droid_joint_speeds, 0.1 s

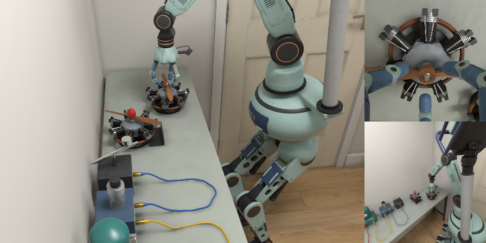R joints 23 14 116 6 42 -78, 372 -160 919, 0 0 -100, 62 78 0, 51, tips 0 -33 146, 29 17 146, -29 17 146. Torso joints 230. Base. Camera 762 1075 1618, -28 -77 -57, -94 35 0

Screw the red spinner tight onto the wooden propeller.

[0.44, 0.05, -0.14, 0.08, 0.12, -0.69, 0.65, 0.000, 0.000, 0.000, 0.000, 0.000, 0.000, 0.000, 0.000, 0.000, 0.000, 0.000, 0.000, 0.00]
